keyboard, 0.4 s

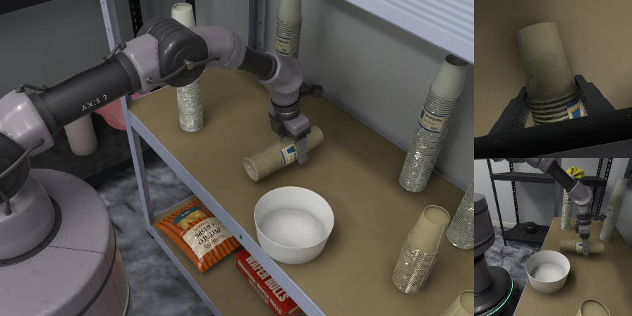R 148 859 932, 19 98 12, 54 0 -84, 65. Camera 904, 0 69 72, 100 0 0

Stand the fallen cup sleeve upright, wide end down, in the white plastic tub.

> d3 r67 s20 i8 q1 l12 x3
